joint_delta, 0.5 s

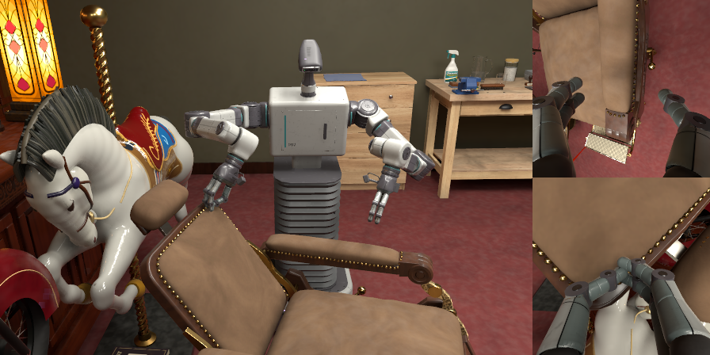R joints 111 39 -87 69 -124 91 -110, 772 -341 1005, 40 -47 -79, 60 -52 61, 0, tips 0 0 141, 12 3 146, -12 4 146. L joints 65 36 -39 101 62 -93 24, 704 207 924, 31 -30 -90, -87 29 -40, 101, tips 0 60 146, 12 -59 147, -12 -59 147. Torso joints 173. Camera 2113 -99 1648, -93 -4 -38, -3 100 -3

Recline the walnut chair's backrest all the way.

R506488497501492510505500t500498503i500496498m500495498 L496507506506503500499501t500500500i500500500m500499500
